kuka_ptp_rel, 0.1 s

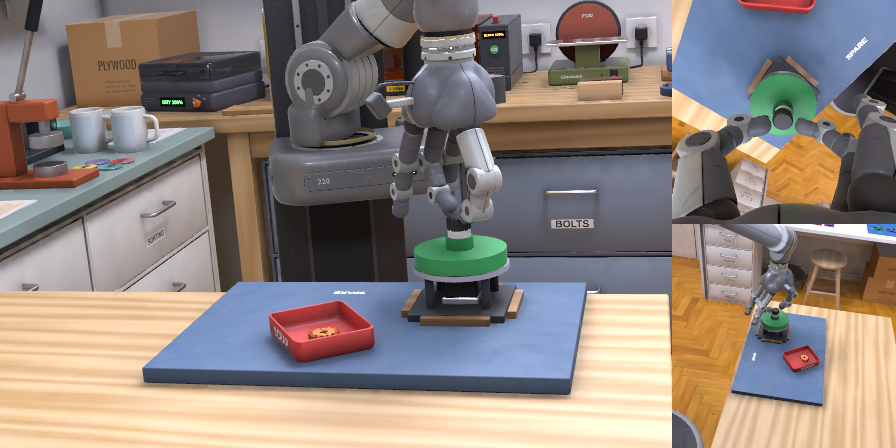R joints -58 49 -75 95 22 90 112, 611 94 129, 0 0 -100, -96 -27 0, 29, tips 0 -28 159, 30 97 176, 0 24 161, -30 97 176. Torso joints 697. Camera 1838 -117 445, -97 6 -25, 8 99 -8

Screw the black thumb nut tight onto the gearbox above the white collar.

PTP_REL {A1 -0.10, A2 -0.48, A3 -0.29, A4 -0.34, A5 -0.77, A6 0.63, A7 0.03}
GRIP(57.9)
SET_thumb({thumb_x 0.0, thumb_y -2.3, thumb_z 3.8})
SET_index({index_x 0.0, index_y 3.5, index_z -2.1})
SET_middle({middle_x 0.0, middle_y 1.5, middle_z 1.7})
SET_ring({ring_x 0.0, ring_y 2.4, ring_z -2.0})
